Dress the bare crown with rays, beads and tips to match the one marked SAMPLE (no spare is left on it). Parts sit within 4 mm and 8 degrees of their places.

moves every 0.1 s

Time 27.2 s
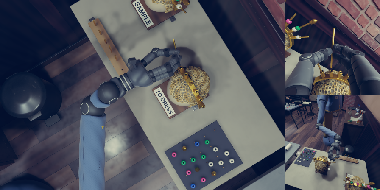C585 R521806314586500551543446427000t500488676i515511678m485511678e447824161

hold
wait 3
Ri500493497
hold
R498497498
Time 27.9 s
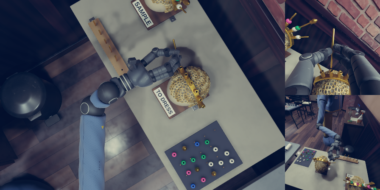C585 R521806314586500551543446427000t500488676i515510678m485511678e447824161

hold
hold
hold
R499499498
R499501497499499499500
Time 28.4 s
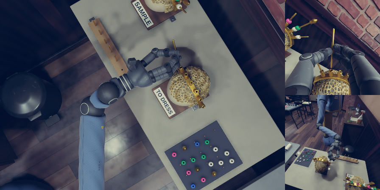C585 R521806314586500551543446427000t500488676i515510678m485511678e447824160

R500503496499499498500
R501503496500499498500
R501502497
R500501497
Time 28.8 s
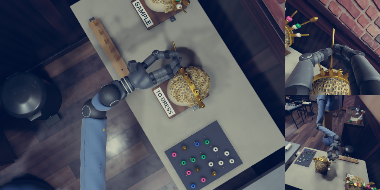C585 R522808313586498552542445428000t500488676i515510678m485511678e448824158

R500500497
R500500497
hold
R499500498
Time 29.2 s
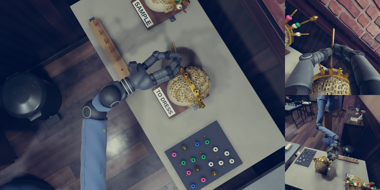C585 R522809312586498552542445428000t500488676i515510678m485511678e448825157

hold
R499500498
R500499498
R500500497
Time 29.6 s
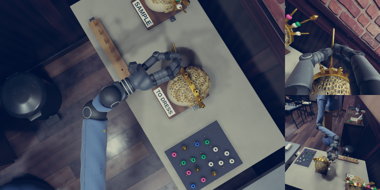C585 R522810312586498552542445428000t500488676i515510678m485511678e448825157

R500501497
R500502496
R501502496
R501502496e504498498
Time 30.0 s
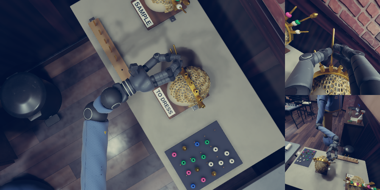C585 R523811311586498552542445428000t500488676i515510678m485511678e448825156

R501503496
R501503496
R500503496
R500501497
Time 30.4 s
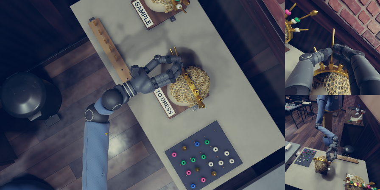C585 R524814309586498552542445428000t500488676i515510678m485511678e449825154

R500501497
R500500497
hold
hold
Rt500506498i500494498m500495498
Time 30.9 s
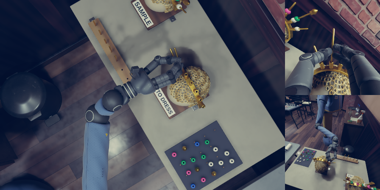C585 R524814309585498552542445428000t500488676i515510678m485511678e449825154

Rt500502499i500498499m500498499
Rt500499500i500501500m500501500
Rt500498500i500502500m500502500
Rt500497500i500503500m500503500
Rt500496500i500504500m500504500
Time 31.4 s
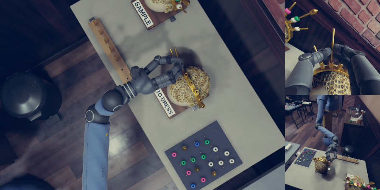C585 R524814309586498552542445428005t500485676i515512678m485512678e449825154

R499498499t500494500i500507500m500507500
Rt500496500m500505500
hold
hold
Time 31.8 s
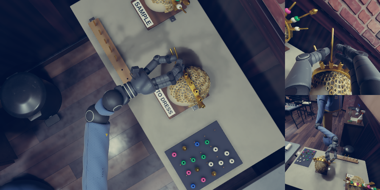C585 R524814309586498552542445428016t500480677i515519678m485519678e449825154

hold
hold
R488498492
R475499486
R465504483501498501500e493510482
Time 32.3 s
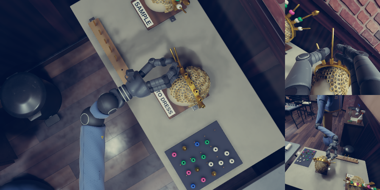C585 R519815306585499552543445428016t500480677i515519678m485519678e448827151

R461509486503495503500e494510477
R461521492505491506500e494510473
R461530499507488509500e494509471
R462533503508486510500e497507470
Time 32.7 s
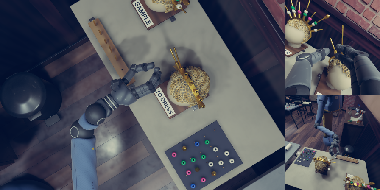C585 R501825304577502563558456431016t500480677i515519678m485519678e445831140

R461534503509485510500e498505470
R461535503508485510500e499504472
R461534503508484510500e499503474
R461534503508484510500e499502477
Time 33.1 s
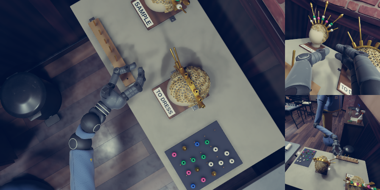C585 R485839306562504578576473441016t500480677i515519678m485519678e443834129

R461535503508484511500e499501480
R462535503508484510500e499501484
R462534504508484510500e498502488
R466532505507486510500e497502494
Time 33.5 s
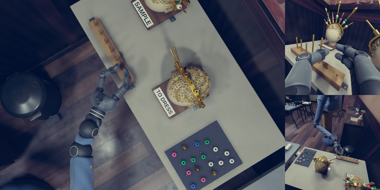C585 R469854308544502590590491456016t500480677i515519678m485519678e441835122

R471528508506487509500
R483519516505491506500
R495510522502495503500
R503502524501497501500
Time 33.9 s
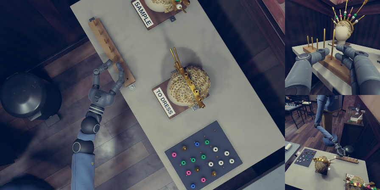C585 R464862316534500594594499466016t500480677i515519678m485519678e438836126

R505500519
R503498510
hold
hold
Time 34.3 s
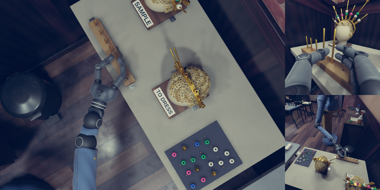C585 R465862320533499594594500467016t500480677i515519678m485519678e438836131

hold
R500498499
hold
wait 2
Rt500505500i500495500m500495500
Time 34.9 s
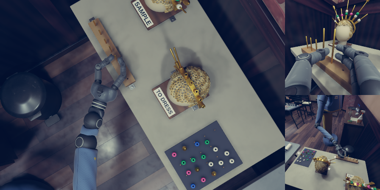C585 R465862320533499594594500467016t500480677i515519678m485519678e439836131

hold
Rt500505500i500495500m500495500
Rt500505500i500495500m500495500
Rt500505500i500495500m500495500
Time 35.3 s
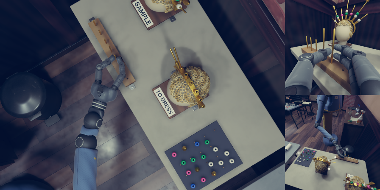C585 R465862320533499594594500467004t500486677i515513678m485513678e439836131

Rt500505500i500495500m500494500
Rt500502499i500498499m500498499
Rt500504498i500496498m500496498
Rt500507496i500494497m500494497
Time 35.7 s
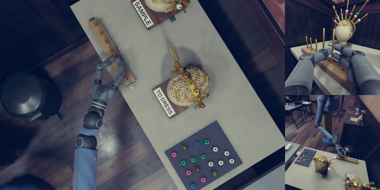C585 R465862320533499594594500467002t500487677i515512678m485512679e439836131

Rt500508496m500494497
Rt500509496i500494497m500493497
hold
Rt500508497
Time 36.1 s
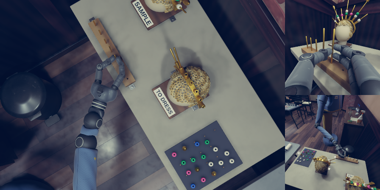C585 R465862320533499594594500467001t500488676i515512678m485511678e439836131

hold
hold
Rt500504499i500497499m500497499
Rt500500499i500500501m500499500
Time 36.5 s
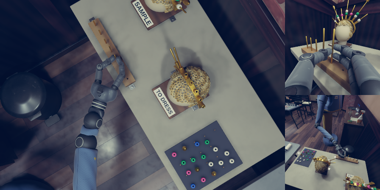C585 R465862320533499594594500467002t500487677i515512678m485511678e439836131

Rt500499500i500502500m500502500
Rt500497500i500503500m500503500
Rt500496500i500504500m500504500
Rt500494500i500506500m500506500
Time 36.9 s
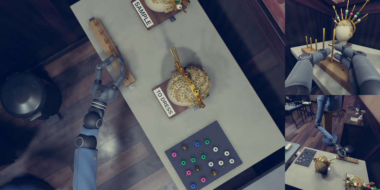C585 R465862320533499594594500467009t500483677i515515678m485515678e439836131

Ri500504500
hold
hold
hold
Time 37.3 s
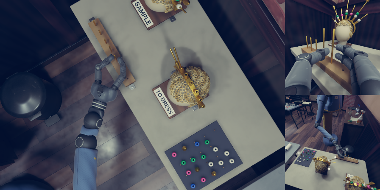C585 R465862320533499594594500467016t500480677i515519678m485519678e439836131

hold
hold
hold
R499499497
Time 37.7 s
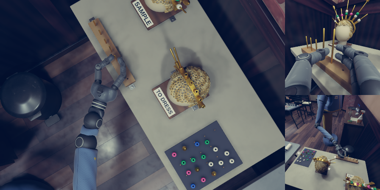C585 R465862320533499594594500467016t500480677i515519678m485519678e439836131

R498499495
hold
hold
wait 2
Rt500505500i500494500m500494500
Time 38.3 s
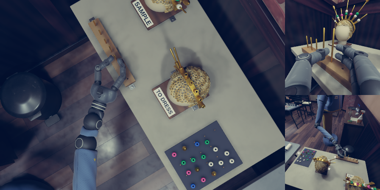C585 R465862319533499594594500467016t500480677i515519678m485519678e438836130

hold
Rt500505500i500494500m500494500
Rt500505500i500494500m500494500
Rt500505500i500494500m500494500
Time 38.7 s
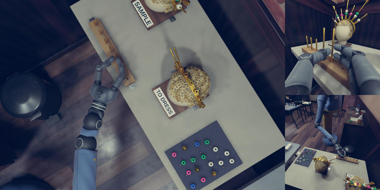C585 R465862319533499594594500467004t500486677i515512678m485512679e438836130

Rt500505500i500495500m500494500
Rt500501500i500498499m500498499
Rt500503498i500497498m500497498
Rt500504497i500496497m500496497
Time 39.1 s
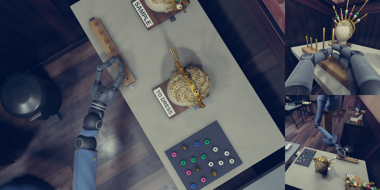C585 R465862319533499594594500467000t500488677i515508678m485509679e438836130

Ri500497499
Rt500504499m500495499
Rt500501500i500499500m500498500
Rt500499501i500501500m500501501
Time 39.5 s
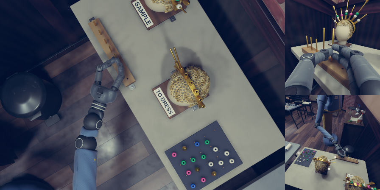C585 R465862318533499594594500467000t500491675i515507677m485508678e438836130

Rt500497501i500502500m500503500
Rt500496500i500504500m500504500
Rt500494500i500505500m500505500
Rt500491500i500509500m500509500
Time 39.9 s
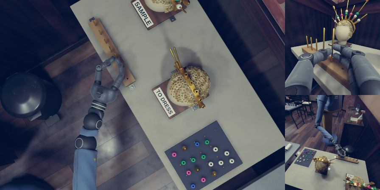C585 R465862319533499594594500467003t500486676i515511677m485513678e438836130

Rt500493501i500508501
hold
hold
Ri500502500
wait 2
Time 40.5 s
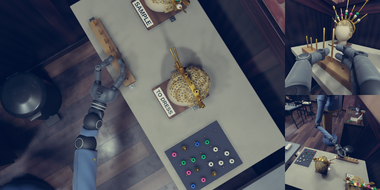C585 R465862319533499594594500467016t500480677i515519678m485519678e438836130

R501498502e504498505
R502498504
R502498504
hold
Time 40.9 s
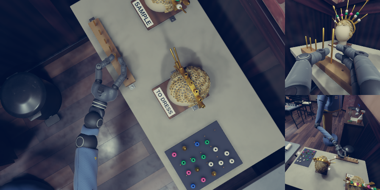C585 R466862320533499594594500467016t500480677i515519678m485519678e439836132

hold
hold
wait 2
R500499499
hold
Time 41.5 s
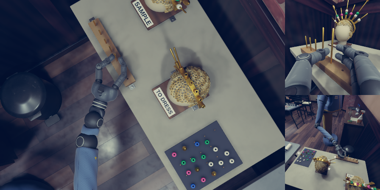C585 R466862320533499594594500467016t500480677i515519678m485519678e439836132

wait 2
Rt500505500i500495500m500495500
hold
Rt500505500i500495500m500495500
Rt500505500i500495500m500495500
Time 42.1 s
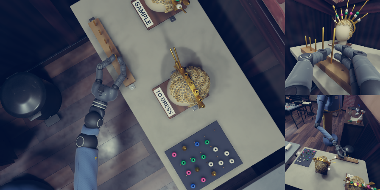C585 R466862320533499594594500467007t500485677i515515678m485515678e439836132

Rt500505500i500495500m500495500
Rt500501500i500495500m500495500
Rt500499500i500500499m500494500
Rt500504498i500497499m500498499
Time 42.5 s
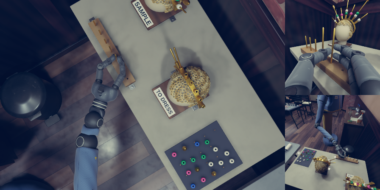C585 R466862320533499594594500467003t500485677i515512679m485511679e439836132

Rt500509497i500496498m500497498
Rt500511496i500494498m500496497
hold
Ri500493497
hold
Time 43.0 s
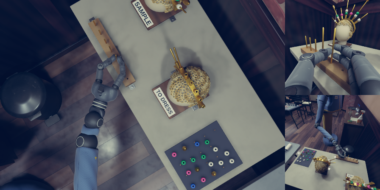C585 R466862320533499594594500467001t500488677i515512678m485511678e439836132

hold
R499485499
R500471499
R503461497500501500500
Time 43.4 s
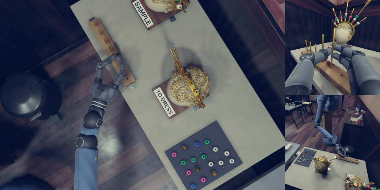C585 R466857320533499594594500467001t500488677i515512678m485511678e441835131

R507459494500503500500e513492495
R518459489501506499500
R529462483501510499500
R535466479501512499500
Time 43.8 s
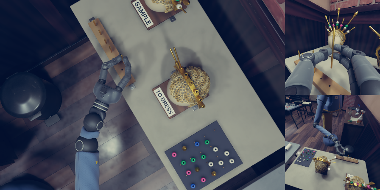C585 R475840314543499590590500457001t500488677i515512678m485512678e445833127

R537465478501513499500e503499495
R537466479501513499500e504498498
R537465478501513499500e502499500
R537466478501513499500e499500502
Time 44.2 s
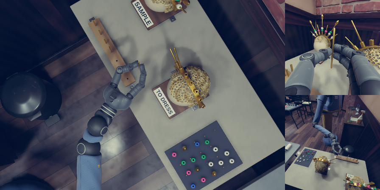C585 R491826305558498581581499442001t500488677i515512678m485512678e447832124

R538465478502514499500e499500504
R538466478502514499500e500500507
R537466478501513499500e500500509
R537466478501513499500e500499511
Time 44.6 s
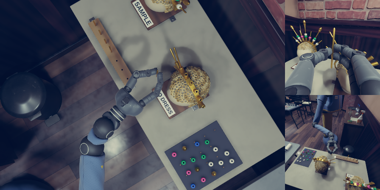C585 R506815297570497571571499430001t500488677i515512678m485512678e447831125

R538465478501514498500e501498514
R538465479501514498500t500508497m500493498e502498517
R537467481501513499500e502497518
R538473487501511499500e504495520
